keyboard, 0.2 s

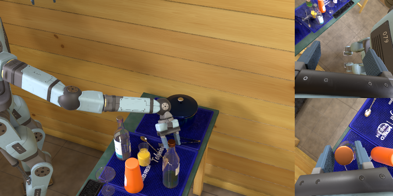R 77 1178 1060, 23 76 -60, -93 0 -36, 46. L -546 754 1666, 16 63 -76, -97 -2 -22, 94. Camera 1475, -2 65 76, 100 3 0

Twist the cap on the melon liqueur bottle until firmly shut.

R> d1 w1 q16
